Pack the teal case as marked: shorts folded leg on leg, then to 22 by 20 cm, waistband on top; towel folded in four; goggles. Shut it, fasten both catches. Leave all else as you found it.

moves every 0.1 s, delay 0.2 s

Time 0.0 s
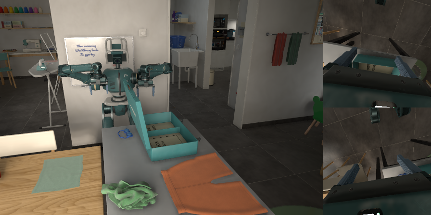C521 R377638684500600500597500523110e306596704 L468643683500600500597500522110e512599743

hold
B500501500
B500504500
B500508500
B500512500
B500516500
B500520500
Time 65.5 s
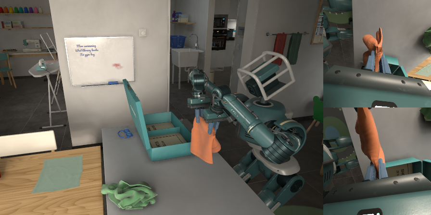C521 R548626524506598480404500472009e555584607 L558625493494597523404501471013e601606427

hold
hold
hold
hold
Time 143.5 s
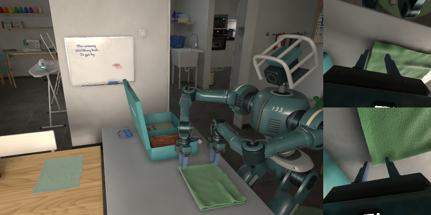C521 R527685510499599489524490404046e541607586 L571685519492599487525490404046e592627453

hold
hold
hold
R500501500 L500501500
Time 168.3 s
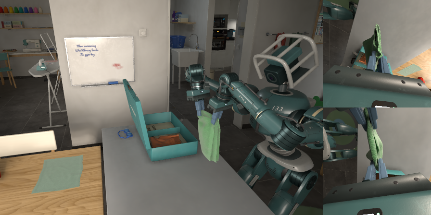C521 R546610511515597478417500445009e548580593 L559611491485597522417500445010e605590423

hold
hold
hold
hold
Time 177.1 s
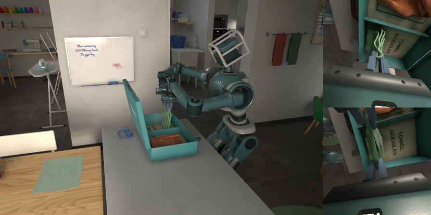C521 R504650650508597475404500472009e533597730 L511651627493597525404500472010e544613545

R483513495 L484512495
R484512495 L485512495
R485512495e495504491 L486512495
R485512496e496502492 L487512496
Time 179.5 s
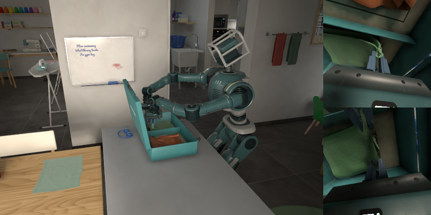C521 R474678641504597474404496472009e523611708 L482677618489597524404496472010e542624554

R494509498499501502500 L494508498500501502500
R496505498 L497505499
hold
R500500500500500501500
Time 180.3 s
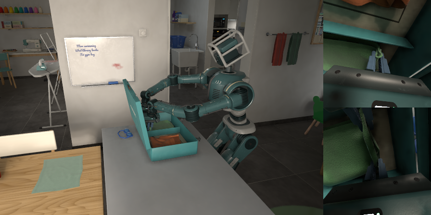C521 R470683640501596473404493472009e522614705 L478683617486596523404493472010e542625555

L498500499
R498500499500500501510 L498500499499500501512
R497499499499500502500 L497500500499500502500
R497499499499500503514 L497499500499500503514
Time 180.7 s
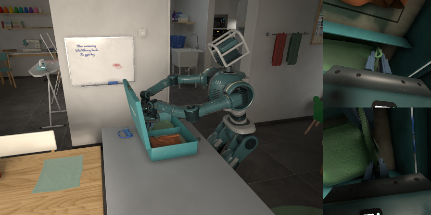C521 R470683640501596473404493472018e522615705 L478683617486596523404492472018e542625555

R496498499499500504500 L496498499499500504500
R495496498499500505500 L495496498499500505500
R493493498498500507500 L493493497498500506500
R492490498498500507507 L491489498498500507507
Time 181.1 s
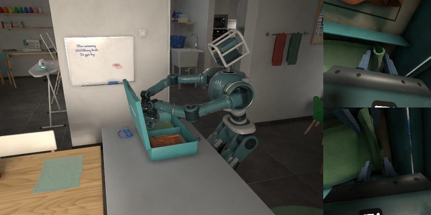C521 R468683639496596472405488472036e522614705 L476682617481596521405488472037e542625555

R493487498498500506500 L493487499498500506500
R495485499 L495486498499500504500
R499486500499500501500 L498486499
R501487500 L500487500
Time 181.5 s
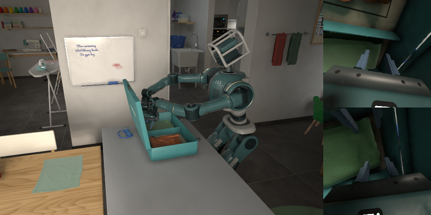C521 R465678638487594469406478472043e523612708 L473678616473594519406479473044e542623554

R501488500 L501488501
R501489500501500499500 L502489500500500499500
R502491501 L502490500
R503491501500500499500 L502491501501500498500
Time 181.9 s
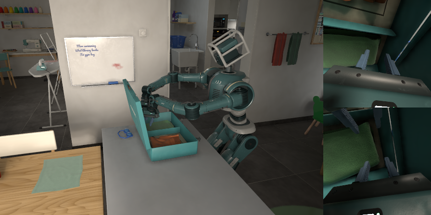C521 R465673638487594469406478473043e523610709 L473672616472594519406478473044e542621553

R503491501500500498500 L503491501
R503492501 L503492501500500498500
hold
R501499500
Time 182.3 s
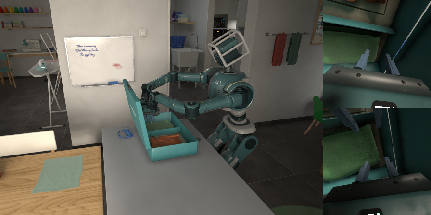C521 R466669639489595470406480472043e523608709 L474668616474595520406480473044e542619552

L500500500
hold
R501498501501500499500 L501498500
R508487504502499498500 L506488500501499498500
R515475507503498496500 L512477500501498497500e500486494
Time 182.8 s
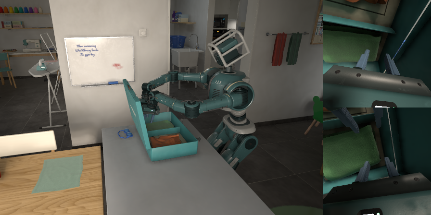C521 R466668639489595470406481472043e523607710 L475667616475595519406481473044e542618553

R518469509504497496500 L515471499501498496500
R518473509505496496500e503480505 L515472499501499496500
R515481509505496497500 L513476498501498497500
R513488509504495499500 L513479498501497498500
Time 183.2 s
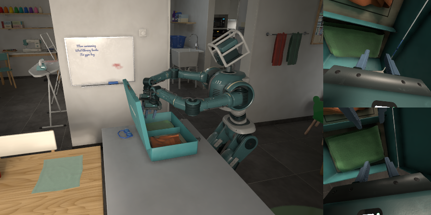C521 R472658641495596474406487468043e524602712 L480658616479596520406486470044e542614551

R512494510504494500500 L513481497501497499500
R511496510504493501500 L513482496502496500500
R510497510505492501500 L513483495502495500500
R510498511505490501500 L513483494503494500500
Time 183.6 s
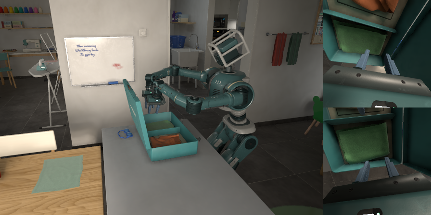C521 R478653646498598480409490459043e526597716 L486648614480596521407488465044e543609546

R510498512505489502500 L514484494503494501500
R509497512505488502505 L514484493503493501500
R509497512506486502500 L515485492504492501500
R508498513506485502500 L514485492505491501500
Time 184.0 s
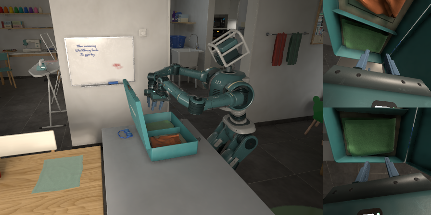C521 R482652650498599486416491447044e527596718 L491642612477595523410488458044e546608541

R508498514506484502500 L514485491505490501500
R508498514506483502503 L514485491505490501500
R507499513506483503500 L513485490506489501500e513494481
R507499512506483503500e505495507 L512485489506489501500e511494482
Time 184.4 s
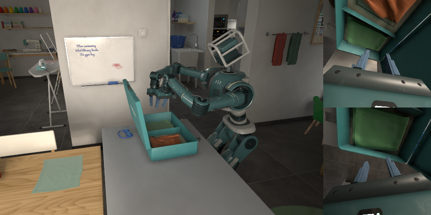C521 R486651656497600494431494428051e528594721 L497635608472592526417490445044e549607534

R507499512505482502500 L511485489506489501500
R506498513505483502504 L510485489505489501500
R507500512504484502500 L508486489505489501500
R507500510504484502500 L506484489504489501500
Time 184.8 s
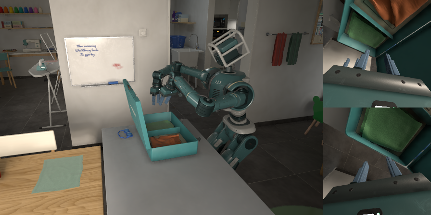C521 R489650661494600501452497413055e530593724 L502629604466589529427494431044e554605527

R506501510503484502500 L505483489504489501500
R506501509502484502500 L505483490504490501500
R506501509501485503500 L504484490503489502500
R506500508501485504505 L504485490503489502500
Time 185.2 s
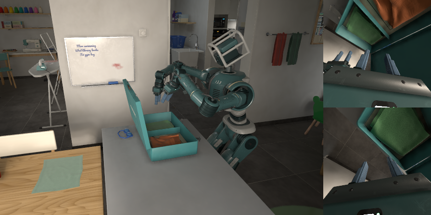C521 R491650666490599504474501404055e533593728 L505622599460587528440498420044e558603523

R506501508501485504500 L504485489503489503500
R505501507501485504500 L504485490502489503500
R505502507500485504500 L503485490501489503500
R505502507499485504500 L503485490501489503497
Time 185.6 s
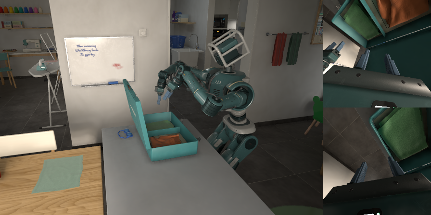C521 R494651669484599502496502400060e536594734 L506615595452584525453500412044e562601520

R504502506499486504500 L502486490502489503500
R504502505499486504504 L502487491502489504500
R504503505499486504500 L502488491501490504500
R504503504498487504500 L502487491500490504500
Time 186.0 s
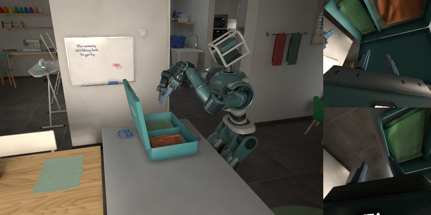C521 R496651672478597497517501402060e541596740 L508609591445581519468500405041e564597518

R503502504498487504500 L502488491500490503500
R503502504498487505500e513502512 L502489492501490503500
R503503503498488504500 L502489492501490504500
R503503503498489504500 L502489492500490504493
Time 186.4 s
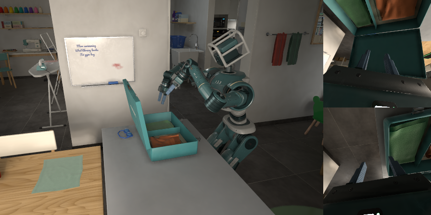C521 R497653674472595489539500408064e547598746 L509604586438578509485500401041e565594518

R502503503498489504500 L501491492500491503500
R502503503497488504505 L501491493500491503500
R502503502497489503500 L502491493500491503500e503490500
R503503501498489503500 L501491494500491503500
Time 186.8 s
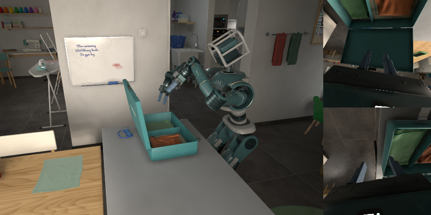C521 R498654675469593481554500416067e552600751 L509599583433574501499500400034e566591518

R502503501498489503500 L501491493500491503500
R502503502497490503500 L501492494500492503500e502490502
R501502501498494502500 L501495496500495502500e503492500
hold
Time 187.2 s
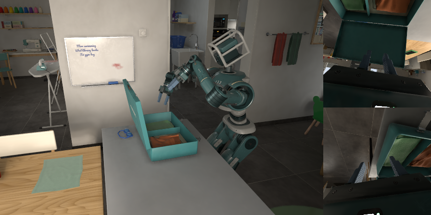C521 R499655676469591473565500424069e555602753 L510596581430572493510500401034e566588518

hold
R500500500
hold
B495497500
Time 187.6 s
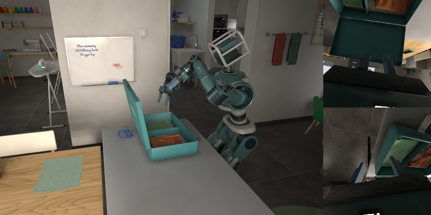C521 R499655676469591471568500427069e557602754 L510595580430571491513500401034e567586518

B487491500
B478484500
B470478500
B463473500
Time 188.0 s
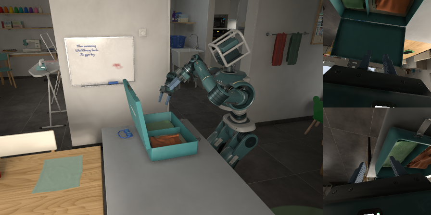C521 R502655678469591471568500426069e559602756 L512596582430571491513501401034e569586520

B457469500
B453466500
B451464500
B450464500
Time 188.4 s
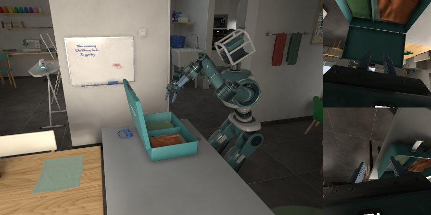C521 R519655695469591471568500426069e577602774 L529595599430571491513500401034e586586538

B452465500
B455468500
B460471500
B466476500
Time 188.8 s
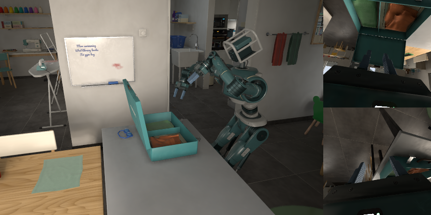C521 R535655711469590471568500426069e591602787 L546595615430571491513500401034e600586551

B474481500
B482488500
B491494500
hold
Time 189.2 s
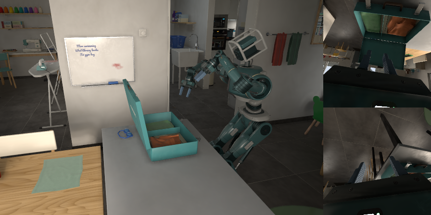C521 R547655723469590471568500426069e604602800 L558595627430571491513500401034e613586564

B502499501
B502497503
B502494505
B501493506
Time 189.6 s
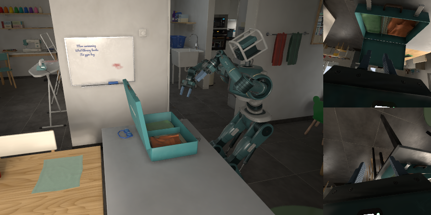C521 R548655723469591471568500427069e605602802 L558595627430571491513500401034e615586566

B502491507
B502490508
B503488510
B504487511
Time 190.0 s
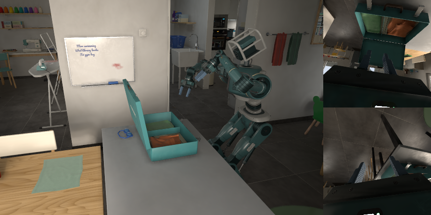C521 R545655724469591471569500428069e601602804 L558595629430571489515500401034e616586569

B505485513
B505484514
B505483516
B505481517
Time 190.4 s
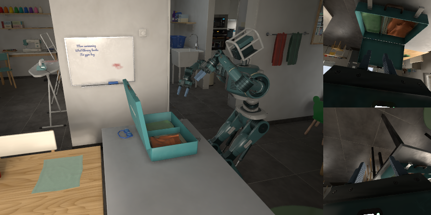C521 R541655726471591469572500431069e594602807 L557595630431571487519500402034e618586573

B506479518
B507478519
B507477520
B507476521
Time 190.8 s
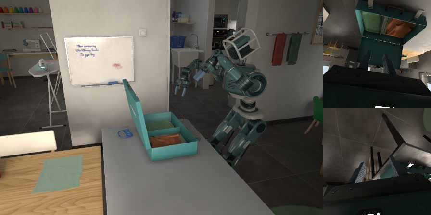C521 R536655727472591468575500434069e586602810 L556595632431571484524500403034e619586577

B508474522
B509473524
B509472525
B509471526
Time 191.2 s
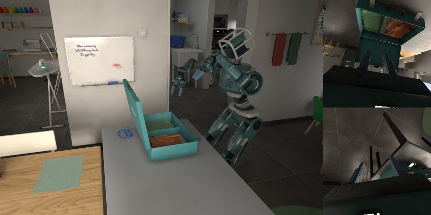C521 R528655728474591466579500439069e574602815 L555595635432571479530500405034e621586583

L500500500 B509469527
B510468528
B510467529
B510466529
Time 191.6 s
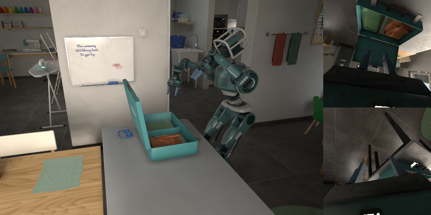C521 R518655729477591464584500446069e553602820 L552595639434571473538500408034e623586594

B511465530
B511465531
B512464532
B512463533
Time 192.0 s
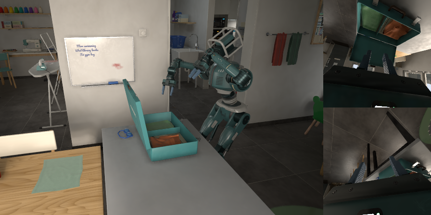C521 R509655729480591463588500453069e539602822 L550595642437571468545500411034e624586602

B512462534
B512462534
B512461534
B513460535
